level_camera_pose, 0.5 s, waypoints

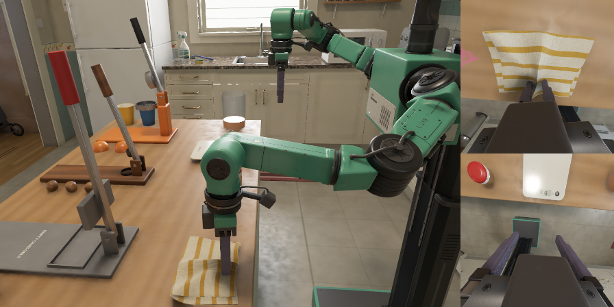R 156 265 1057, 0 100 0, 10 0 99, 80. L -21 471 514, -1 100 0, -8 0 100, 19. Camera 485, -1 41 91, 100 2 0
R539566514500600500510500599080 L495618379499600500492500600019

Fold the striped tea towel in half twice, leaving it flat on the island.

R538566514500600500510500599080 L495622379501600500492500600006
